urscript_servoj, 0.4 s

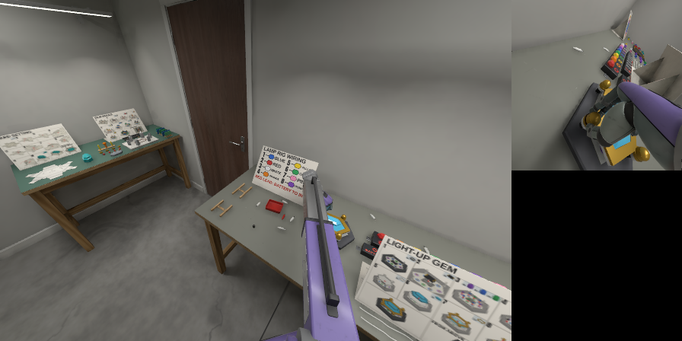R joints 24 85 249 -34 -97 111, 648 -390 938, 2 -1 -100, -71 -70 -1, 17, tips 15 31 122, 24 63 123, 6 63 123, -8 29 65, -17 31 56. Torso joints 706. Base. Camera 43 151 1703, 80 -17 -57, -21 -98 0
servoj([0.4246, 1.4802, 0.249, -0.5989, -1.6943, 1.9328])
rq_move(208)
set_thumb([0.015, 0.031, 0.122])
set_index([0.024, 0.063, 0.123])
set_middle([0.006, 0.063, 0.123])
set_ring([-0.008, 0.029, 0.065])
set_little([-0.017, 0.031, 0.056])
set_torso([0.706])
set_base([0.000, 0.000, 0.0000])

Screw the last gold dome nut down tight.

servoj([0.4477, 1.4857, 0.296, -0.4833, -1.9232, 2.2719])
rq_move(248)
set_thumb([0.017, 0.045, 0.117])
set_index([0.022, 0.053, 0.121])
set_middle([0.006, 0.056, 0.120])
set_ring([-0.008, 0.029, 0.063])
set_little([-0.017, 0.031, 0.057])
set_base([0.000, 0.000, 0.0001])
